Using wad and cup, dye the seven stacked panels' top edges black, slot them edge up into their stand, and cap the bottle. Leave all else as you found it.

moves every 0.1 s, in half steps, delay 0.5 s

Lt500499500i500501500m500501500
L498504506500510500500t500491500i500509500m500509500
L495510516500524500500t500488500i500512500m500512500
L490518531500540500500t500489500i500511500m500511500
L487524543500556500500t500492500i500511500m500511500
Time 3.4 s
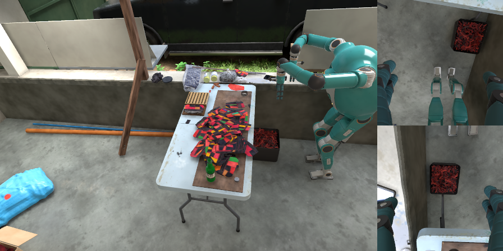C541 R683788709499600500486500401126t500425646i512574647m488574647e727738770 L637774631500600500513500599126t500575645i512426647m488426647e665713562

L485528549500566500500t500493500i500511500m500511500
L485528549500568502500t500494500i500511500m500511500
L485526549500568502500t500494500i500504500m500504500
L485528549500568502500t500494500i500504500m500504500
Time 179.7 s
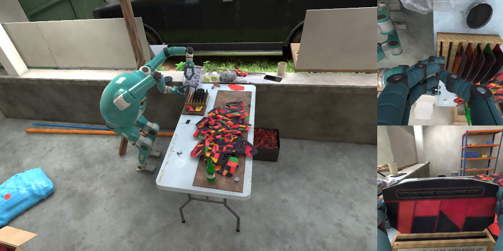C541 R464802707597501477477499403126t500415639i512584640m488586639e407743674 L468787733489587452597499477000t500506644i512491646m488491646e418754808

hold
R498504502 L502524502
R496510502 L502544502
R498510502 L500536502
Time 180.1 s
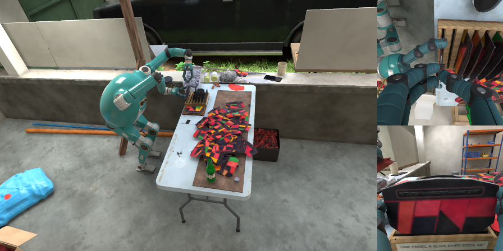C541 R464804706597501477477499403126t500415639i512584640m488586639e408744674 L466788725489587452597500477000t500506644i512491646m488491646e421755805

R500506500 L500516502
R498504500 L500506500
L500502498
L497498486
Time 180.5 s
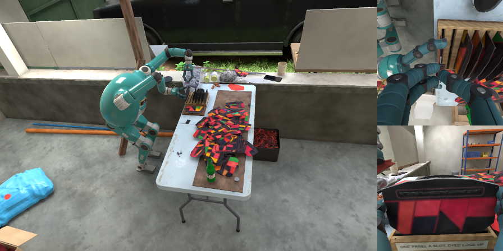C541 R463804707597501477477499403126t500415639i512584640m488586639e408745675 L466792725489587452597500477000t500506644i512491646m488491646e421756806

L492494470
L489490455
L489490453
L491492454
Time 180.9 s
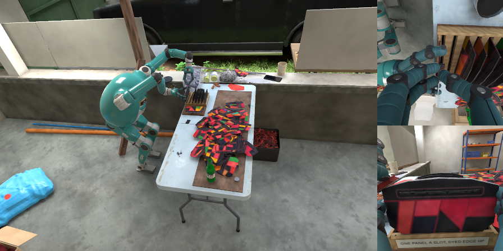C541 R463805707597501477477500403126t500415639i512584640m488586639e408746675 L466795725489587451597500477000t500506644i512491646m488491646e420756806

L491496456
L489500457
L489498457
Rt500525509i500480508m500476509 L491500456
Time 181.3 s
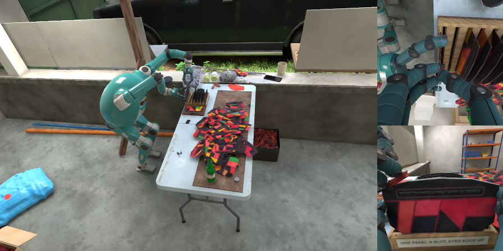C541 R463805707597501477477500403126t500415639i512584640m488586639e408746675 L464793719489587452597500477000t500506644i512491646m488491646e425757803

L491502456
L489506457
L489508457
L491510456
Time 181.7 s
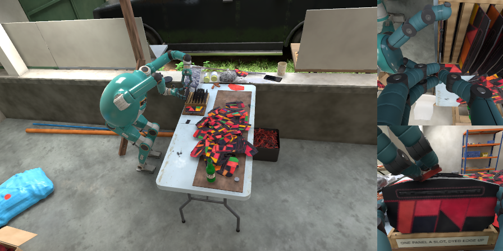C541 R463805707597501477477500403126t500415639i512584640m488586639e408746675 L462792709489587452597500477000t500506644i512491646m488491646e430759798

L491512456e519500475
L489516457e517504477
L492514462e517506475
L495510476
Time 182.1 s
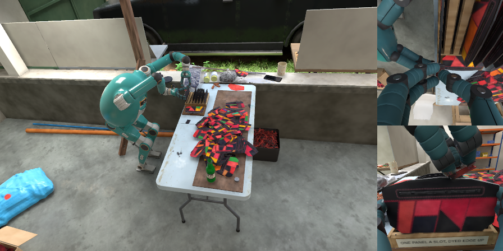C541 R463805707597501477477500403126t500415639i512584640m488586639e408746675 L460792700489587452597500477000t500506644i512491646m488491646e434760792

hold
hold
hold
L502484504
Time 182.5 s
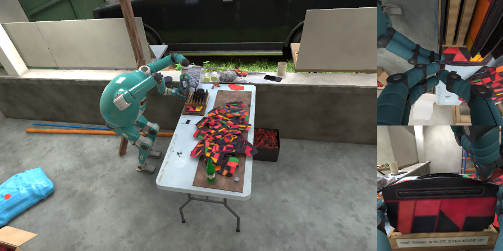C541 R463805707597501477477500403126t500415639i512584640m488586639e408746675 L457794690489587452597500477000t500506644i512491646m488491646e439761786

R502500500 L502464508
R508486500500500500500 L505438512
R516472497502500502500 L509426519
R537478490508500502500 L528436538502500500500
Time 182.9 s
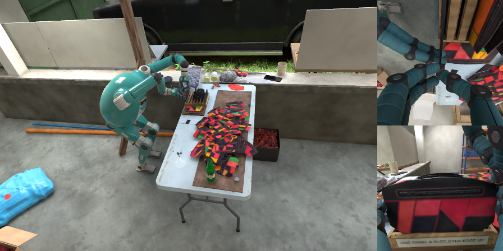C541 R463805707597501477477500403126t500415639i512584640m488586639e408746675 L457794688489587452597500477000t500506644i512491646m488491646e439761785

R553496487512500503500 L550454559506500500500
R540518492 L564474572508500500500
R512530497 L569488578508500498500
R498534502 L571492580510500497500
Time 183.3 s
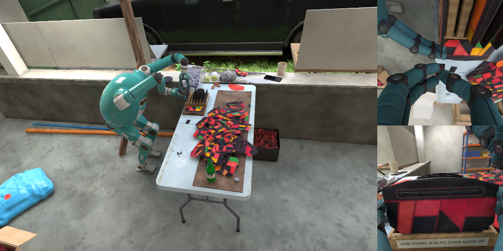C541 R464804707597501477477500403126t500415639i512584640m488586639e408745675 L458787690489587452597500477000t500506644i512491646m488491646e439758785

R500530500t500524509m500475510 L571494580510500497500
R500522496 L569502578510500497500
R498512496496500500500 L565512576510500497500
R498512498492500502500 L550528563508500498500
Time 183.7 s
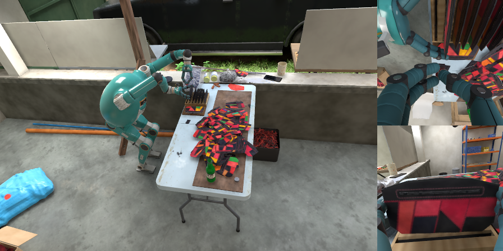C541 R472803704597504477477505403126t500415639i512584640m488586639e410744670 L467776701489588455597500477000t500506644i512491646m488491646e437754787

R500514502490500503500t500519508i500486506m500482507 L535546550506500498500
R502510504492500502500t500506503i500496502m500494503 L520558537
Rt500500499i500501499m500501499 L510562525504498500500
R500500502t500499498i500502498m500502498 L505564520
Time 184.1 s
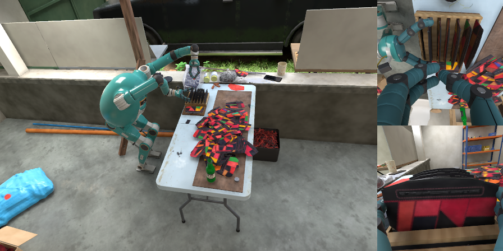C541 R472810704597504478477505403126t500415639i512583640m488585640e411749671 L485776721491592461597500477000t500506644i512491646m488491646e437753787

Rt500498498i500503498m500503498 L505566520504500498500
Rt500496498i500504497m500504497 L503566520e487516521
R498498500t500491493i500510494m500509494 L503562518e489512517
R490488503t500493494i500508495m500507495 L503550516
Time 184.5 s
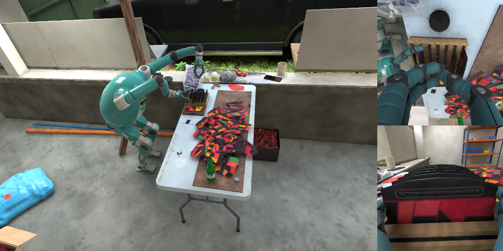C541 R472812704597504477477499403126t500414639i512584640m488585640e410751672 L492784731491593464597500477000t500506644i512491646m488491646e436756788

R484476503t500498498i500503498m500502498 L503536510502500500500
R476460495506506504500 L500520504
R469444486515514509500 L500506500
R468432464531528518500
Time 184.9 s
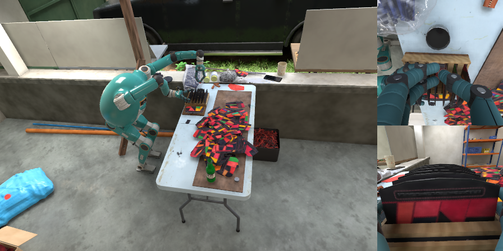C541 R472812705597504477477499403126t500411636i512587638m488589637e410751672 L493799735492594466597500477000t500506644i512491646m488491646e434760792

R475430443546542529500
R484438433552548533500e516442405
R492452430554548535500e514458405
R504472438554550535500
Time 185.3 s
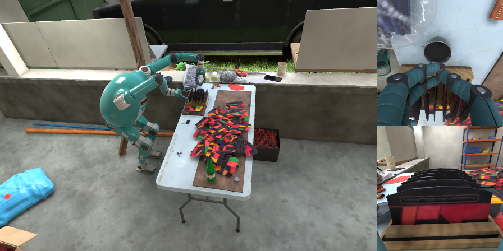C541 R469807705597506476476500403126t500406632i512593634m488593634e410746672 L493807738492594467597500477000t500506644i512491646m488491646e433763794

R515492443554550535500
R525510446554550535500
R533520446554548535500
R537528446554548535500
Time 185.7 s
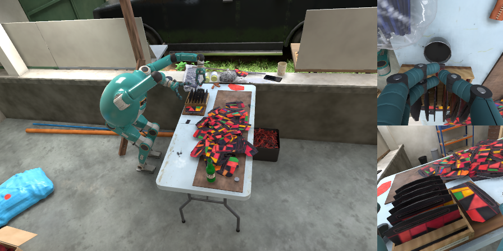C541 R462792691581539456445524420126t500406632i512593634m488592634e413730651 L493807738492594467597500477000t500506644i512491646m488491646e433763794

R537532444554548535500
R539534444554548535500
R537532446552546533500
R529528454542538526500
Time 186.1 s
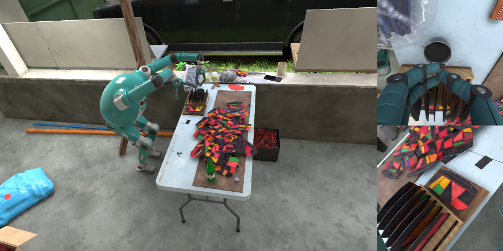C541 R465792679548576456414531460126t500406632i512593634m488592634e417735632 L493807738492594467597500477000t500506644i512491646m488491646e433763794

R520520467531526518500
R511510485517514509500
hold
hold
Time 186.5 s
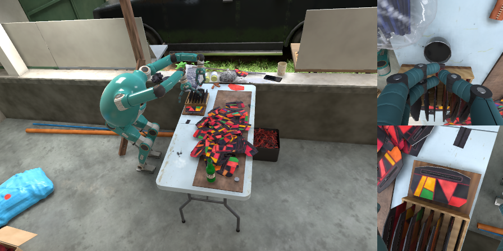C541 R471799668517596478401517500126t500406632i512593634m488592634e419743620 L493807738492594467597500477000t500506644i512491646m488491646e433763794

hold
R500516500500498500500e500500500
R502536502
R504558504500496500500
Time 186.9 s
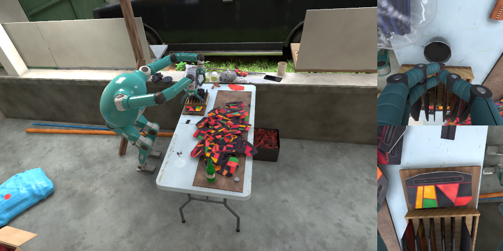C541 R476804661499600501403499523126t500406632i512593634m488592634e420751612 L493807737492594467597500477000t500506644i512491646m488491646e433763794

R504574506
R504572506500496500500
R504558504
R502540502
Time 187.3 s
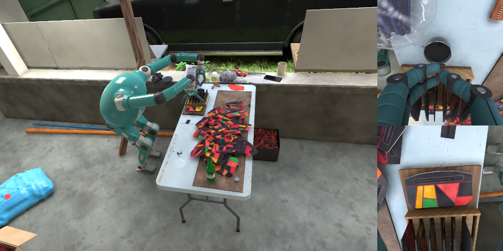C541 R476806661500600500403500522126t500406632i512593634m488592634e420752612 L493807738492594467597500477000t500506644i512491646m488491646e433763794

R500524500
hold
hold
hold
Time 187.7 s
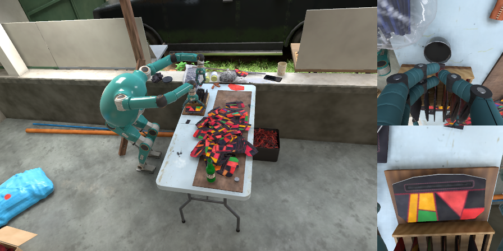C541 R477821662499600500402499520126t500406632i512593634m488592634e421760613 L493807738492594467597500477000t500506644i512491646m488491646e433763794

Rt500506505i500492506m500491506
R500500500t500510508i500488509m500488509
Rt500510507i500488508m500488508
Rt500511508i500493505m500494505
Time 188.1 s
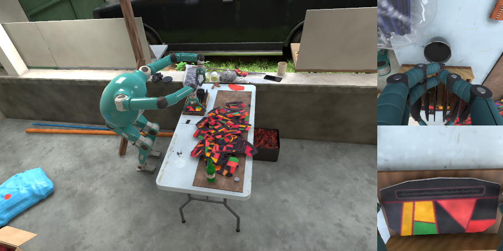C541 R477825663499600500402499520126t500406632i512593634m488592634e422762613 L493807737492594467597500477000t500506644i512491646m488491646e433763794

Rt500501500i500496501m500497501
Rt500503501i500495502m500495502
Rt500502501
Rt500504503i500495503m500494503
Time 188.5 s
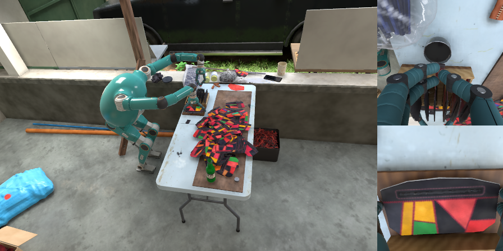C541 R477825663500600500402500520126t500411637i512587639m488587639e422762613 L493807738492594467597500477000t500506644i512491646m488491646e433763794

hold
hold
R500504500
R500500500e500492502
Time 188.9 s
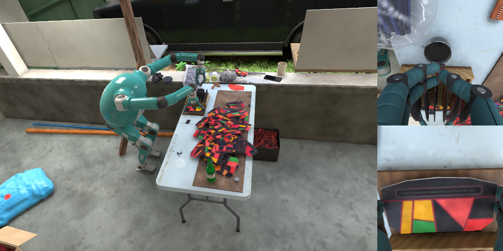C541 R477825663500600500402500520126t500412637i512585640m488586640e422762613 L493807738492594467597500477000t500506644i512491646m488491646e433763794

R502490500
R502476498
R500462500
R500450500
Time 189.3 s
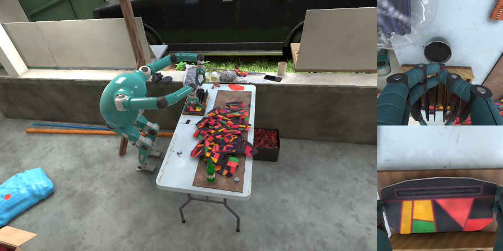C541 R477825663500600500402500520126t500412638i512585641m488585640e422762613 L493807738492594467597500477000t500506644i512491646m488491646e433763794

R500458500i500498501
R500480500
hold
hold
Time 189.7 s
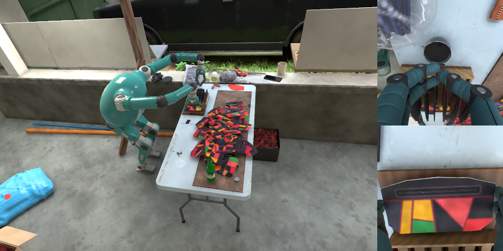C541 R477822662499600500402499520126t500412638i512583642m488584640e421760613 L493807738492594467597500477000t500506644i512491646m488491646e433763794

R500496500t500507503i500497501m500494503
R500492500t500516507i500490504m500487506
R500490500t500525510i500482507m500479508
R500490500t500529511i500478508m500475509
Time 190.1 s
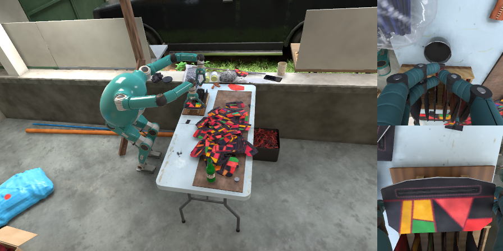C541 R477814662500600500402499520126t500412638i512583641m488584640e421756613 L493807738492594467597500477000t500506644i512491646m488491646e433763794

R500490500m500475509
R500492500
hold
Ri500480507
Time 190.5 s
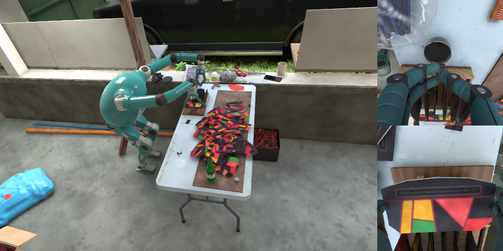C541 R477813663500600500402499520126t500414638i512583641m488584641e421755613 L493807738492594467597500477000t500506644i512491646m488491646e433763794

hold
hold
R492476500 L498512500
R480446501500502500500e491464490 L498526500
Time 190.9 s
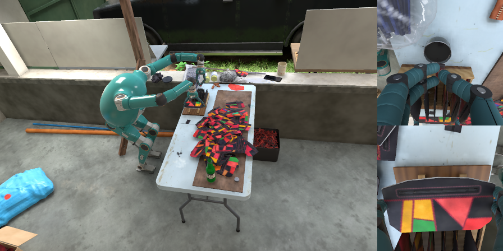C541 R477811663500600500402500520126t500414639i512582642m488583641e421755614 L493807738492594467597500477000t500506644i512491646m488491646e433763794

R468416506500504500500e487446491 L496538498
R461404514496500498500 L496544496
R464424528477484485500 L498544500
R473456546456466473500 L500534500
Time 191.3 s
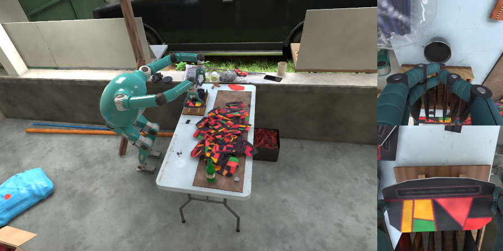C541 R477811663499600500402499520126t500414639i512582642m488583641e421754613 L493807737492594467597500477000t500506644i512491646m488491646e433763794

R479482559444454465500 L500528502
R484494565440448462500 L500520502
R484502567437446460500e488464601 L500510500
R484504567437448460500 L500498500
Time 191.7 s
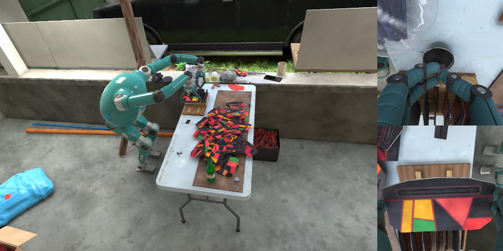C541 R470793665502600497402503519126t500414639i512582642m488583641e418742614 L492816737492594467597500477000t500506644i512491646m488491646e433766795

R486504567437448460500 L500482500
R486506565437448460500 L498464500
R486506563437446460500 L488450503496500500500
R486508561440446462500 L474442506494500500500
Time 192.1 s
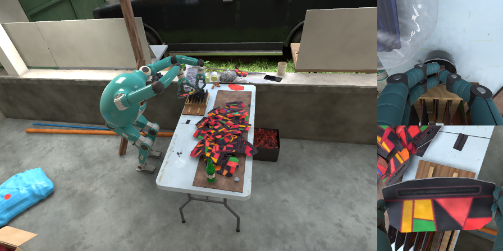C541 R466789677535586462407528477126t500414639i512582642m488583641e417733633 L492821737492594467597500477000t500506644i512491646m488491646e433768795

R487512555440448462500 L458430508490500503500
R489520547442450461500 L447426511488500503500
R492544537460466474500 L441424514486500503500
R495564524481484489500t500529510i500481507m500475509 L440426510486500505500
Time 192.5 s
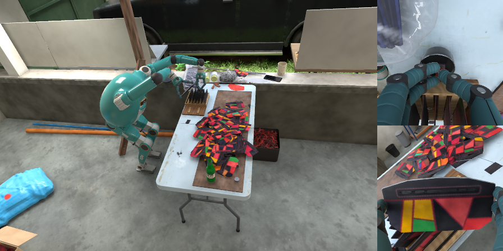C541 R465789690570552451431531435126t500414639i512582642m488583641e413731650 L492817737492594467597500477000t500506644i512491646m488491646e433766795

R499564512e498548532 L442434493488500505500
R500550502 L444446475488502503500
R498528498 L457468452
L472492436496500502500
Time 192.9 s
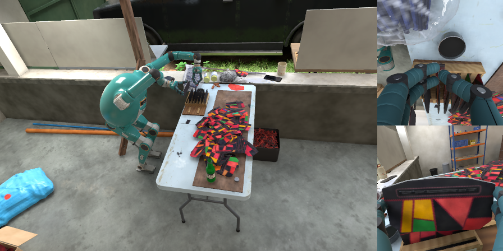C541 R463790703595507470470507405126t500414639i512582642m488583641e407733668 L484803739491592461597500478000t500506644i512491646m488491646e426760802

L484506441e521504485
R502500500 L491506456e517502487
L497502478e512502491
L500502494e502498498
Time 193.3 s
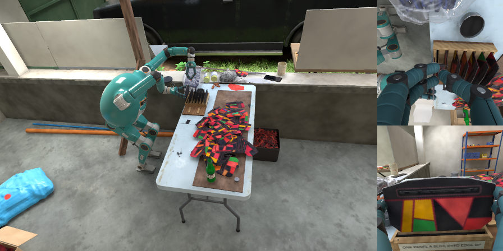C541 R462803706597500477477500403126t500414639i512582642m488583641e406743675 L471788738489587452597499477000t500506644i512491646m488491646e417754808

Le500500500
Ri500481507m500473509
hold
L500504500
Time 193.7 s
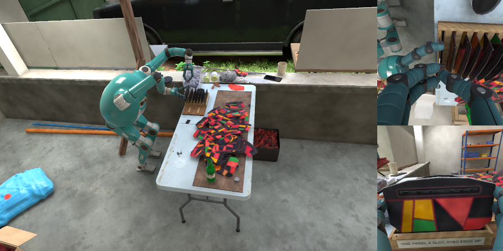C541 R462804706597501477477500403126t500414639i512582642m488584641e407743675 L466788725489587451597500477000t500506644i512491646m488491646e421755805

R500506500 L500524502
R500510502 L500542502
R500512502 L500536502
R500508500 L500518502
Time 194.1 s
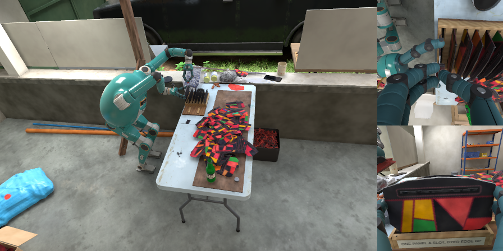C541 R462804706597501477477500403126t500414639i512582642m488583641e407743676 L466788725489586451597500477000t500506644i512491646m488491646e421755805

hold
L500502498
L497498484
L494494470
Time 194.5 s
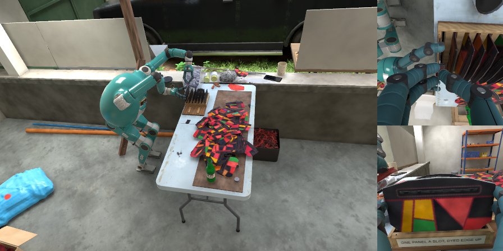C541 R462805707597501477477500403126t500414639i512582642m488583641e407745676 L466794725488586451597500477000t500506644i512491646m488491646e420756806

L491490456
L489490453
L489494453
L489498453
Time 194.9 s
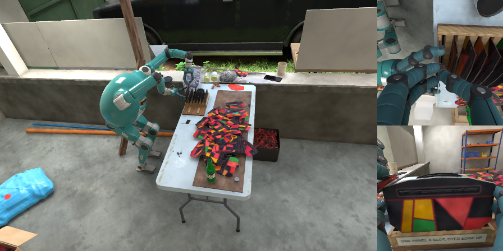C541 R462805707597500477477500403126t500414639i512582642m488583641e407745676 L466795725489586451597500477000t500506644i512491646m488491646e420756806

L489500451
L489500453
L489502455
L489506455e521502475
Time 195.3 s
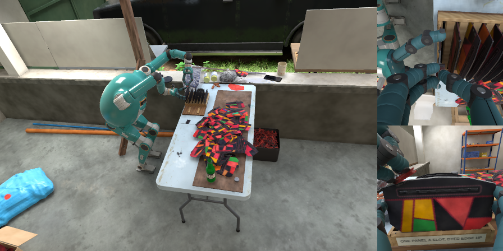C541 R462805706597500477477500403126t500415639i512582642m488584641e407745676 L464792717489587451597500477000t500506644i512491646m488491646e426757802

L489506455e521502475
L491506456e523502475
Rt500527510i500482507m500472510 L491508456
L491512456
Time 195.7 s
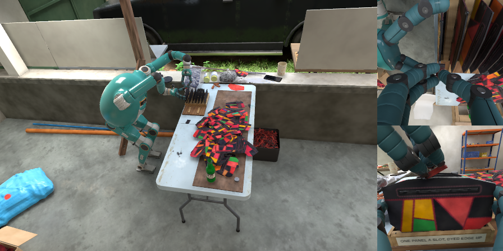C541 R462805706597500477477500403126t500415639i512582642m488584641e407745676 L462791707489587451597500477000t500506644i512491646m488491646e431759797

L491516456
L492514462
L495510476
Rt500526509i500483506m500473509
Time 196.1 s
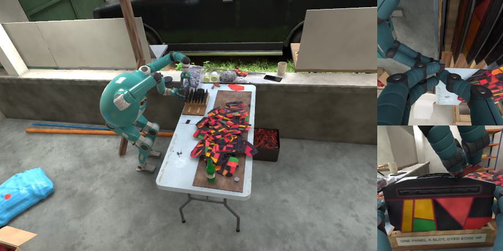C541 R462805706597500477477500403126t500415639i512582642m488584641e407745676 L459792697489587451597500477000t500506644i512491646m488491646e435759791

hold
hold
Rt500528510i500482507m500472509 L502486504
L502466506
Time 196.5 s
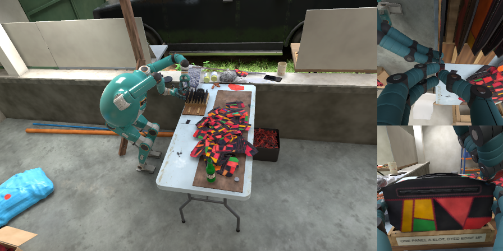C541 R462805706597500477477500403126t500414639i512582642m488583641e407745676 L457794689489587451597500477000t500506644i512491646m488491646e439761786

R500492502 L504442508
R502482500 L507430512
R510478497506500502500 L517426515502500500500
R516488495512498503500 L527430516504500500500
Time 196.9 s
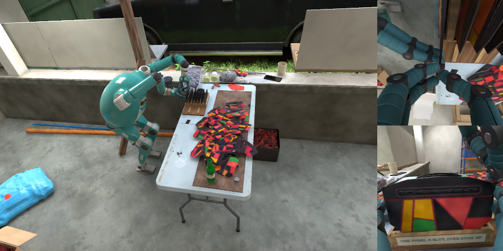C541 R462805706597500476476500403126t500414639i512582642m488583641e407745676 L457794688488587451597500477000t500506644i512491646m488491646e439760786

R512510497510498501500 L541436516506500500500
R504530500 L551444517506500498500
R500534500 L555448519506500498500
R500530500 L555454521510500497500
